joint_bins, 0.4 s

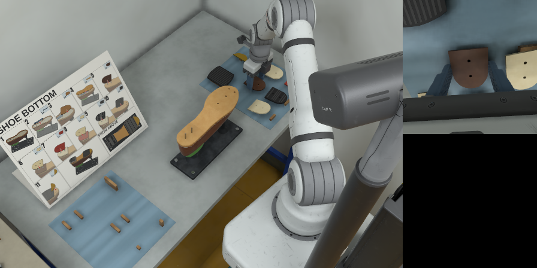R joints 36 58 86 -1 37 -40, 554 -355 23, -1 0 -100, 9 -100 0, 58. Torso joints 531. Base. Camera -173 576 1272, 44 -40 -80, -67 -74 1

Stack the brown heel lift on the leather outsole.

128 122 130 128 132 128 116 128 128 128 128
